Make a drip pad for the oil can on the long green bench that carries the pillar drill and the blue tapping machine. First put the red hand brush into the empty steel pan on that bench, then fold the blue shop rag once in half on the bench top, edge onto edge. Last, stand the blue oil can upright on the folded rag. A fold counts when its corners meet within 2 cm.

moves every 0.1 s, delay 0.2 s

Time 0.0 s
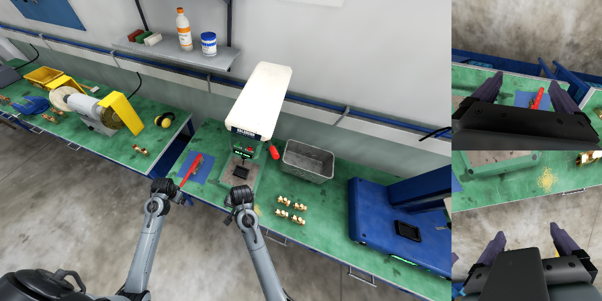C557 R514690288500600500593500462094e542651203 L438700300500600500407500538094e432652210 E522557

hold
R500502500 L500502500
R500507500e500507500 L500507500e500507500
R500514500e500515500 L500514500e500515500
R500519499e500520500 L500519499e500520500
R500523500e500521499 L500523500e500520500
R500525500e500521499 L500525500e500520500
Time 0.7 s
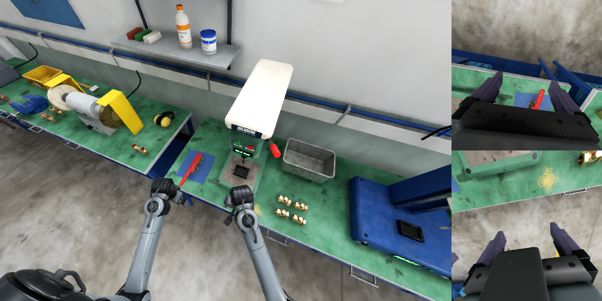C557 R514690288500600500593500462094e542650203 L438701300500600500407500538094e432651210 E522557

R500522500e500520500 L500522500e500520500
R500520500e500520500 L500520500e500520500
R500519500e500520500 L500519500e500520500
R500519500e500520500 L500519500e500520500
R500521500e500520500 L500521500e500520500
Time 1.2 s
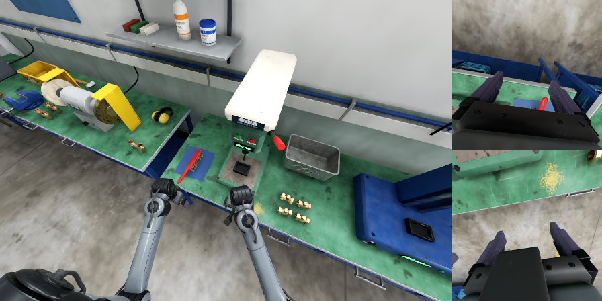C557 R514691288500600500593500462094e542650203 L438702300500600500407500538094e432651210 E522557

R500520500e500520500 L500520500e500520500
R500519500e500520500 L500519500e500520500
R500519500e500520500 L500519500e500520500
R500520500e500520500 L500520500e500520500
R500517500e500520501 L500518500e500520500
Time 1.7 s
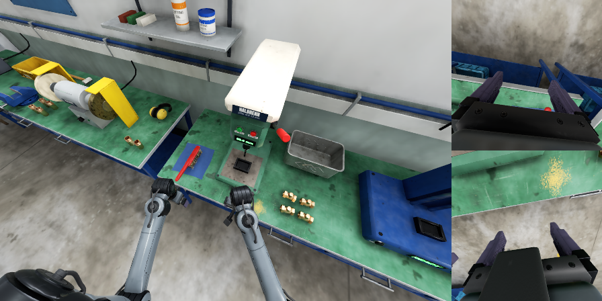C557 R514691288500600500593500462094e542650203 L438702300500600500407500538094e432651210 E522557

R500512500e500518501 L500512500e500519500
L500505500
hold
hold
hold
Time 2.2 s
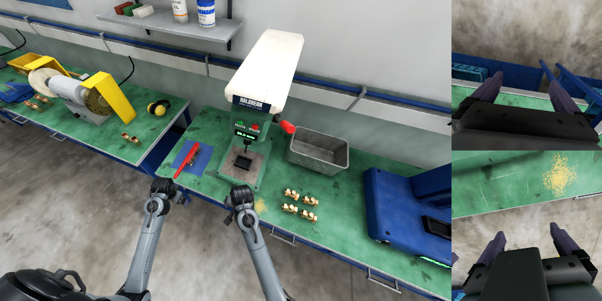C557 R514689288500600500593500462094e542651203 L438700300500600500407500538094e432652210 E522557

hold
R500501500 L502494524504501500496
L504488547508501500492
L505485557509501500500
L504486555507501500491
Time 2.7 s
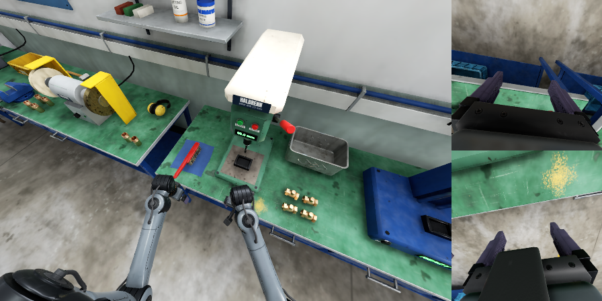C557 R514690288500600500593500462094e542651203 L439699307500600504408498538094e432653213 E522557

L504487553506501500500
L504488554505501500496
L504489553
L503490553500501500496
L503491552498500500500
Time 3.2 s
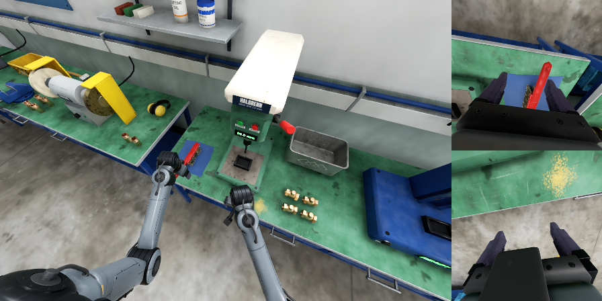C557 R514690288500600500593500462094e542651203 L441692334500599515408494539078e433653237 E522557

L503492551496500500496
L503495549492500500500
L502497545489499500500
L501497529492499500500
L500499510
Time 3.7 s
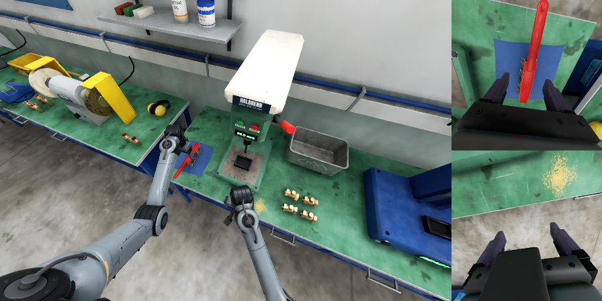C557 R514690288500600500593500462094e542651203 L442688366500600505408498540070e435642269 E522557

hold
hold
L500516497500500500500
L500531495
L501535493500499500500
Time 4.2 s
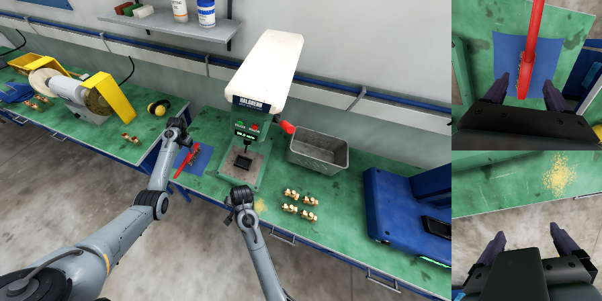C557 R514690288500600500593500462094e542651203 L443688371500600501408500540070e436635280 E522557

L501530496
L500525499
L500521500
L500519499
L500516499
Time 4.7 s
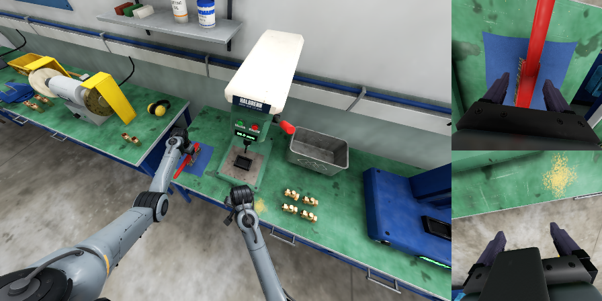C557 R514690288500600500593500462094e542651203 L443705368500600500408500539070e436636279 E522557

L500509500
hold
hold
L500500500500500500460
L500500500500500500460
L500500500500500500460
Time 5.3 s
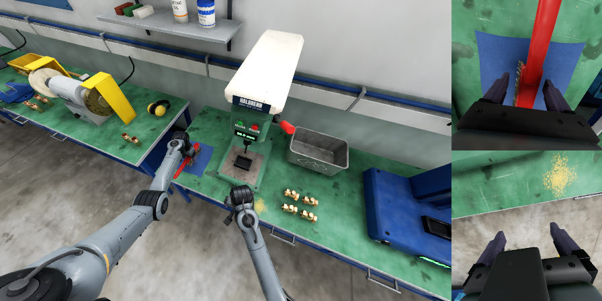C557 R514690288500600500593500462094e542651203 L443710368500600500408500539070e436635280 E522557

hold
L500500500500500500460
L500500500500500500460
L500500500500500500490
L500500500500500500490
L500500500500500500490
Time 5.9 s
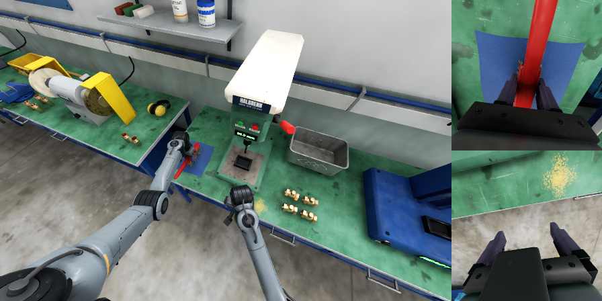C557 R514690288500600500593500462094e542651203 L443710368500600500408500539040e436635280 E522557

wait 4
L500487500
L500473498500501500500
L502468492501505501500
L505470483502510502500
L508479474503514503500
L509489470504516503500
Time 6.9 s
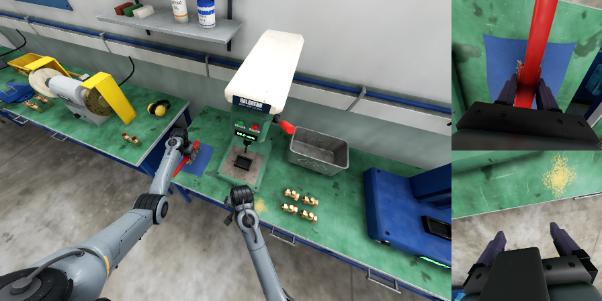C557 R514690288500600500593500462094e542651203 L443701366499600501409499542040e436638276 E522557

L510494470504517502500
L510493470503517502500
L509492471503517503500
L510491471503517502500
L511489471503517502500
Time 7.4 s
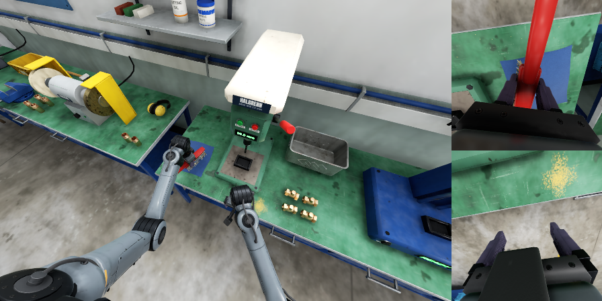C557 R514690288500600500593500462094e542651203 L448694351496600509426491567040e434648257 E522557

L511487471504517502500
L510484472504517501500
L511482472503517501500
L512479473503517501500
L511478475503516501500
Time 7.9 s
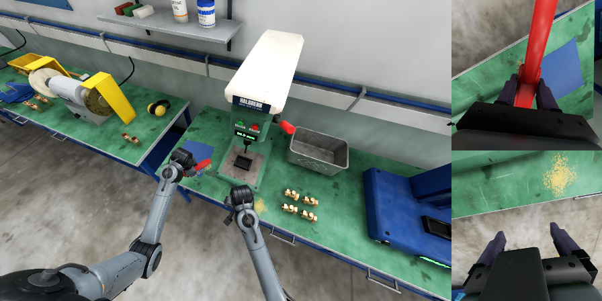C557 R514690288500600500593500462094e542651203 L454687334496598518453483586040e433653240 E522557

L506486485502510501500
hold
L500499501
hold
B500499499
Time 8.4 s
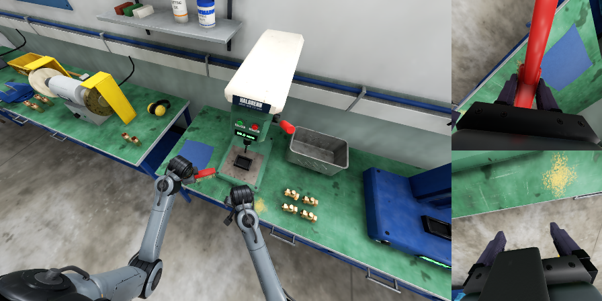C557 R514690288500600500593500462094e542651203 L458679324499597522474478594040e435654230 E522557

B502493494
B505481484
B509467473
B512455464
B513447458
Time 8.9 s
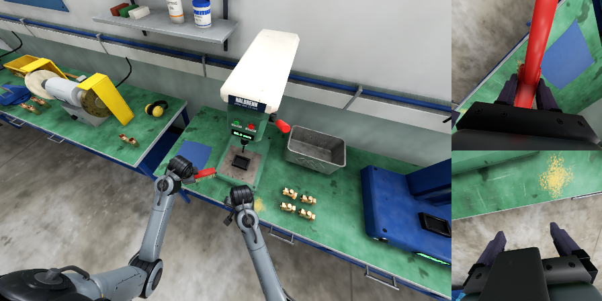C557 R513690288500600500593500462094e542651203 L457679324498597522473478594040e436654230 E522557

B514444454
B514444454
L500500500500500499500 B513447457
R499500500 B511455463
B508466471
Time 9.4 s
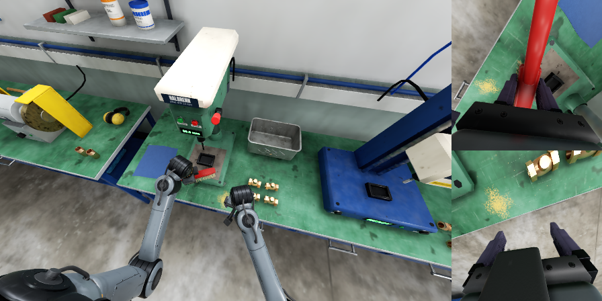C557 R514690288500600500593500462094e542651203 L458679324499597522473478594040e435654230 E522557

B505479482
B503491492
B507498494
B518496486
B531491474
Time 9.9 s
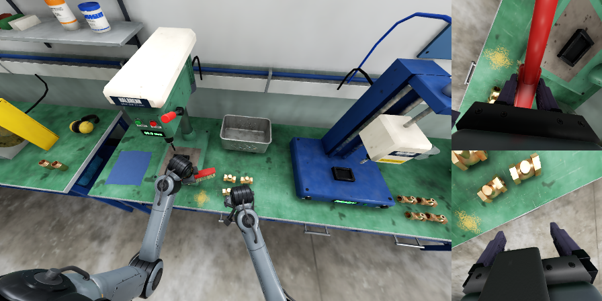C557 R515690288500600500593500463094e541651203 L458679324499598522473479594040e435654230 E522557

B543487464
B551484458
B556481454
L500499500 B557480452
B555481453
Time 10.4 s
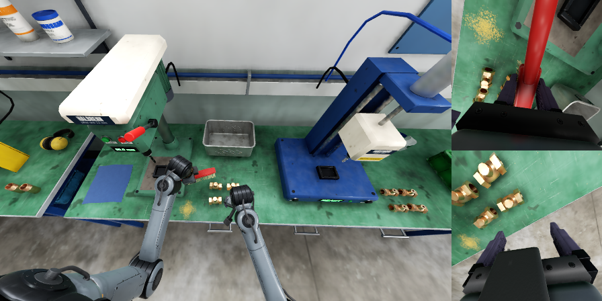C557 R514690288500600500593500462094e542651203 L458679324499598522473478594040e436654230 E522557

B551483457
B543486464
B533490472
B522494481
B509498492
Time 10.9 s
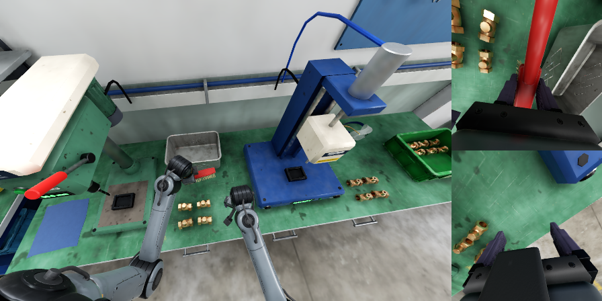C557 R514690288500600500593500462094e543651204 L458679324499598522473478594040e437654232 E522557

hold
hold
hold
hold
hold
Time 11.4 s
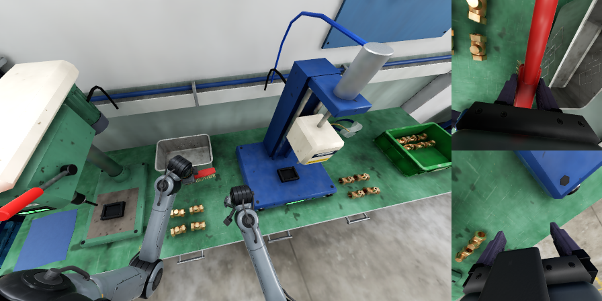C557 R514690288500600500593500463094e542651203 L458679324499598522473479594040e436654230 E522557

hold
L492492517502507500500
L484484534503513501500
L483482542502515502500
L485485542500515503500
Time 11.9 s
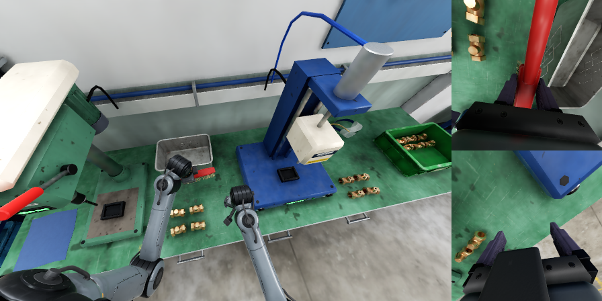C557 R514690288500600500593500462094e542651203 L456678327500597523477477595040e437654232 E522557

L486488541498515503500
L488490541496515503500
L491492541494514503500
L492494540493513504490
L495496538492512503490
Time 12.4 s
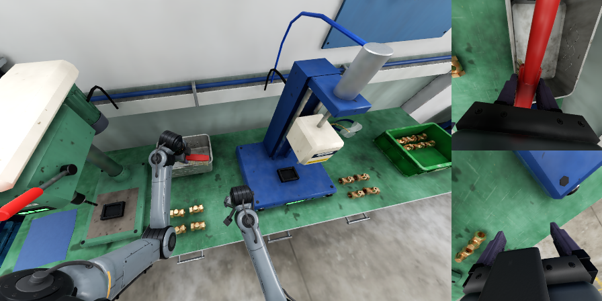C557 R514690288500600500593500462094e542651203 L448671350503598520507480598036e444648256 E522557

L497497534491511503490
L498498520
L499499506499502500500
hold
hold
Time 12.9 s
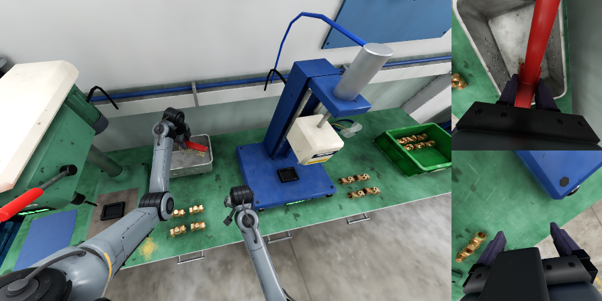C557 R514690288500600500593500462094e542651203 L445669368500600506528495596036e441635279 E522557

hold
hold
hold
L500517498497497500500
L500534496495495500500
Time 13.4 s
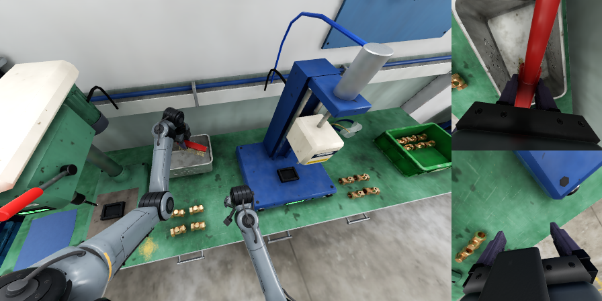C557 R514690288500600500593500462094e542651203 L446669368500600506528494596036e441635279 E522557

L500541496497496500500
L500540498499497500500
L500537499
L500534500500500499500
L500531500
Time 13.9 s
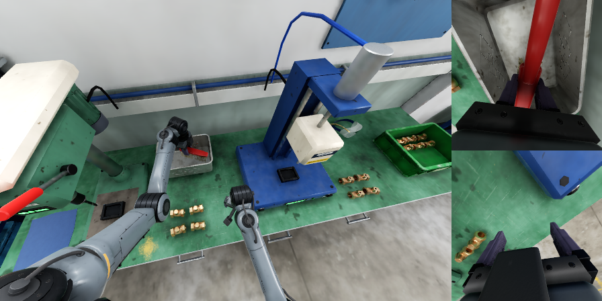C557 R514690288500600500593500462094e542651203 L446684366500600501523499597036e437636278 E522557

L500527500500500500500
L500522501
L500518501
L500516500
L500514500
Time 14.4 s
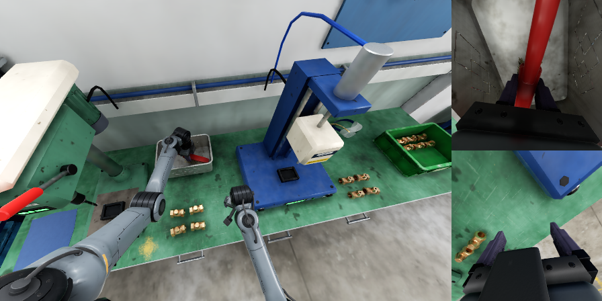C557 R514690288500600500593500462094e542651203 L446703366500600500522500598036e433636279 E522557

L500508500
L500503499
hold
hold
L500503499500500501524
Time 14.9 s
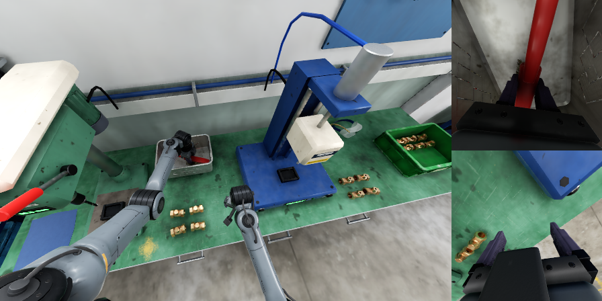C557 R514690288500600500593500462094e542651203 L446708367501600500522500598036e433635280 E522557

hold
hold
hold
hold
hold
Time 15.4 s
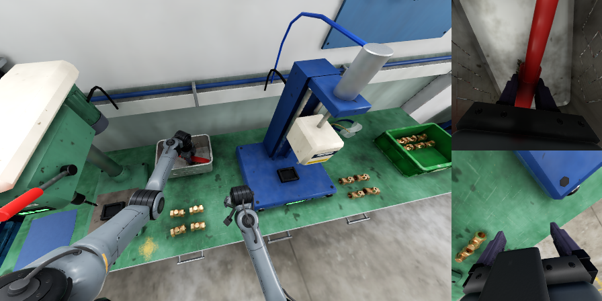C557 R514690288500600500593500462094e542651203 L446709367501600500522500598041e433635280 E522557

L500496500
L500483500
L500468500
L500459500
L500457500
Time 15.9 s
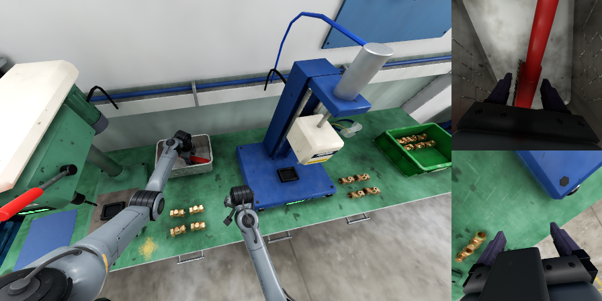C557 R514690288500600500593500462094e542651203 L446708366500600500522500598060e433636279 E522557

R499502502501498499500 L502458499500501500500
R497504506503495498500 L504461499500502501503
R496506511504490497500 L511473498501505501500
R495506516505487496500 L518485496503508502500
R497504519505486496500 L524496491504510503500
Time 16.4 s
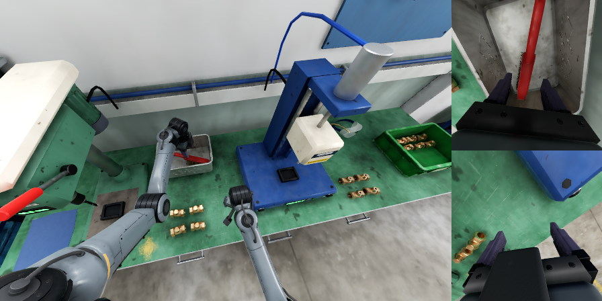C557 R514691289501600502594499466094e542651204 L446683366500600501523499597060e438636278 E522557

R499502520504485496500 L528503488505512503500
R500499521504485495500 L528507484504513503500
R501497522503485495500 L525508480503513503503
R503495523502485495500 L521507475502512503500
R504494521501486495500 L516506473501510502500
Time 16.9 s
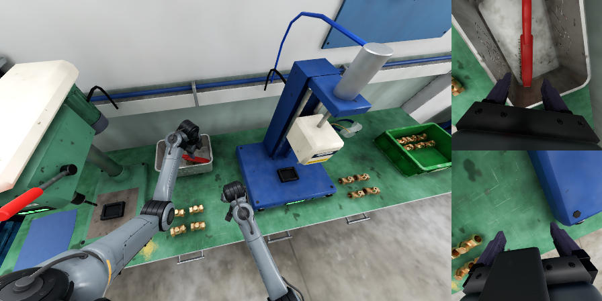C557 R512692300508599512599493492094e544648211 L459681361495599509543494590063e442640272 E522557

R503496513501492497500 L509504483500506501500
hold
hold
R500500500500500500500
B499500501
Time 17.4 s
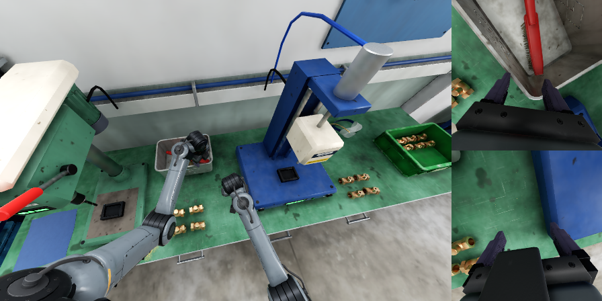C557 R513690308512598516598486511094e545645218 L467683351494599512556493583066e443645263 E522557

B494499505
B485498514
B474497525
B464496535
B455494543
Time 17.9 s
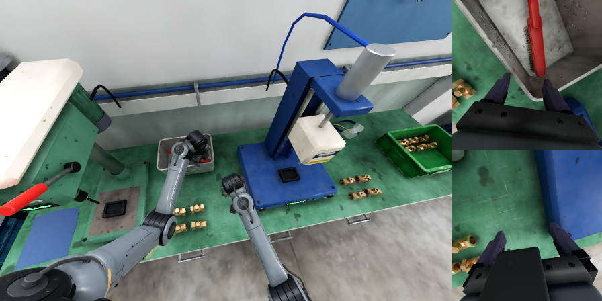C557 R514690309512598516598486511094e545645217 L467683351494599512556493583066e443645263 E522557

B448492550
B442491556
L500501498 B438490560
B436489562
B436489562
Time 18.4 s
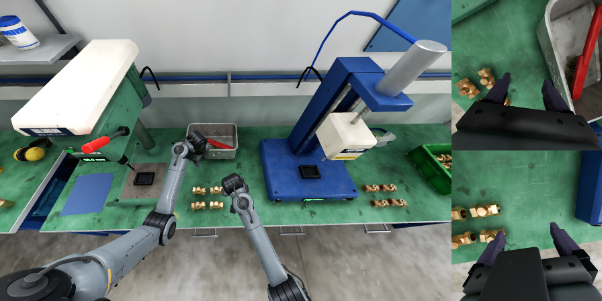C557 R514690308512598516598486511094e545645218 L467683351494599512556494583066e443645263 E522557

B438490560
B441491557
B446492553
B453493546
B461494538
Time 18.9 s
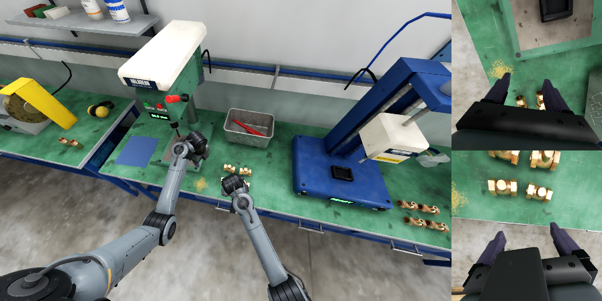C557 R513690308512598515598486511094e545645218 L466683351494599512556494583066e443645263 E522557

B470496529
B480497520
B491499509
B501501504
B510504507
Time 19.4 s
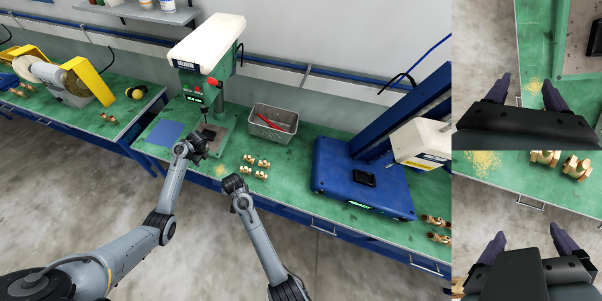C557 R513690308512598515598486511094e545645218 L466683351494599512556494583066e443645263 E522557

B518508515
B526512523
B534516529
B541519535
B546522541
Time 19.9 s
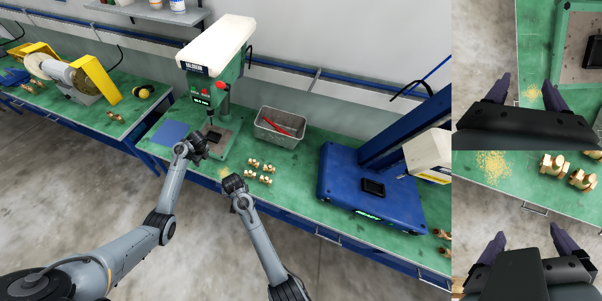C557 R514690308512598516598486511094e545645218 L467683351494599512556494583066e443645263 E522557

B551524545
B556526548
B559528551
B560530553
B560530553
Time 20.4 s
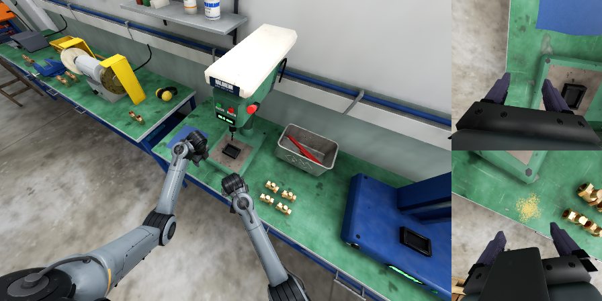C557 R514690308512598516598486511094e545645218 L467683351494599512556494583066e443645263 E522557

B560529552
B558528551
B556527549
B552524545
R499500499 B547522540
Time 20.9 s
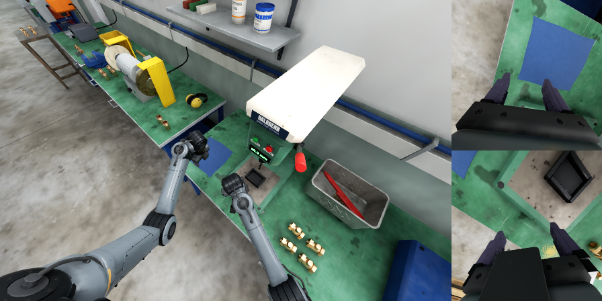C557 R514690308512598516598486511094e545645218 L467683351494599512556493583066e443645263 E522557

B541519536
B534516530
B526512523
B519508516
B511505510
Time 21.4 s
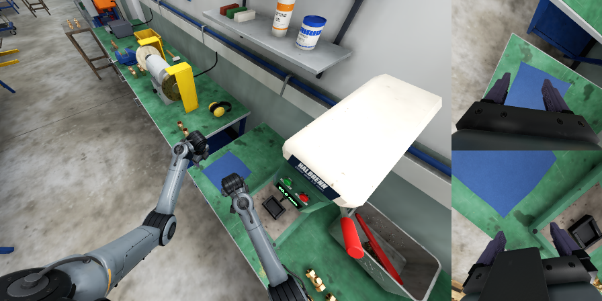C557 R513690308512598516598486511094e545645217 L467683351494599512556493583066e443645263 E522557

hold
hold
hold
hold
hold
